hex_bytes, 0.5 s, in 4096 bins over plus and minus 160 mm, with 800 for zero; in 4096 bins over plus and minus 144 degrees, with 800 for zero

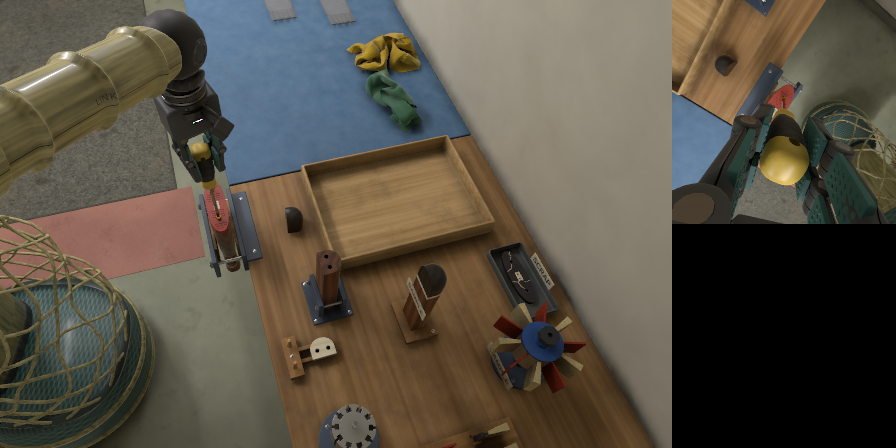R -191 671 540, 0 100 -1, -82 0 -57, 31. Base. Camera 983, 4 85 53, 100 -5 0

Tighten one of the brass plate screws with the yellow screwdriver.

7F9808806801800B6AFFF800800800
